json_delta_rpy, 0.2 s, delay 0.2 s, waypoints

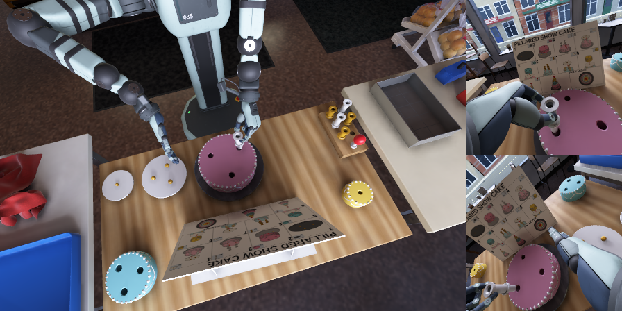R 549 -156 207, 36 88 -31, 66 -47 -58, 23, tips 46 87 63, 22 120 81, 4 126 89, -15 122 82. L 580 11 179, 19 -53 -82, -95 -32 0, 7, tips 13 -27 105, 13 -56 105, 5 -38 53, -8 -36 48. Base. Camera 910 -72 799, -40 7 -91, 28 96 -5

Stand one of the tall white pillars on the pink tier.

{"right": {"position": {"x": 0.1, "y": 0.8, "z": 0.0}, "rotation": {"roll": 0.1, "pitch": 0.1, "yaw": -0.3}, "thumb": {"thumb_x": 0.1, "thumb_y": 0.0, "thumb_z": 0.0}, "index": {"index_x": -0.1, "index_y": -0.1, "index_z": 0.8}, "middle": {"middle_x": -0.1, "middle_y": 3.1, "middle_z": -4.1}, "ring": {"ring_x": -0.3, "ring_y": -0.7, "ring_z": 0.9}}, "left": {"position": {"x": -6.3, "y": 2.3, "z": -38.0}, "rotation": {"roll": -3.7, "pitch": -2.7, "yaw": 0.1}, "grip": 0.00, "thumb": {"thumb_x": 0.1, "thumb_y": -7.2, "thumb_z": -2.0}, "index": {"index_x": 0.9, "index_y": 7.1, "index_z": -1.8}, "middle": {"middle_x": 0.0, "middle_y": 0.5, "middle_z": -0.2}, "ring": {"ring_x": 0.0, "ring_y": 0.0, "ring_z": 0.1}}, "base": {"forward": 0.1, "left": -0.3, "turn_left": 0.0}}
